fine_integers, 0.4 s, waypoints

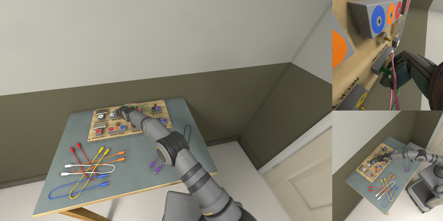R 566 525 47, 81 8 -58, -16 98 -9, 6, tips 14 26 90, 15 53 91, 6 37 59. Base. Camera 21 172 654, 69 10 -71, 15 -99 0
56557,52474,4658,-2319,21754,-111,602,1421,2625,8980,1482,5308,9082,550,3666,5868,0,0,0

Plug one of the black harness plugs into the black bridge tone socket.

49880,42186,13985,-2232,26186,-216,1658,1423,1893,9057,1427,5993,9106,549,3719,6177,-13,6,0
